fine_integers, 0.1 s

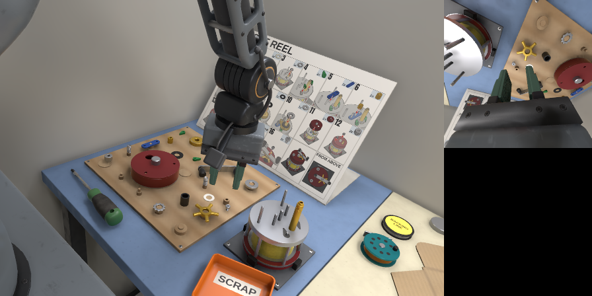R 475 -1 93, -1 -1 -100, -55 84 0, 30. Base. Camera 58 -277 455, 70 49 -52, 64 -75 15
47495,-109,9341,8931,-30038,67,2984,0,0,0

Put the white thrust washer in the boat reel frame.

48540,2450,6151,9871,-29836,40,2984,22,0,2
